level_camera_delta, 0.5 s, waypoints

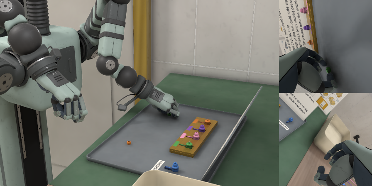R -157 374 788, 1 100 0, 83 -1 -55, 10, tips 14 23 90, 14 56 92, 6 36 62, -8 34 55. L 97 542 1188, 42 74 52, -77 0 63, 12, tips 14 -22 91, 15 -56 92, 5 -36 62, -8 -34 55. Base. Camera 549, 0 36 93, 100 1 0

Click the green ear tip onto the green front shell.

R500500500500500500501t500500500i500500500m500500499r500500500 L500500501500500500492t500495500i500506500m500500500r500500501 B500500500
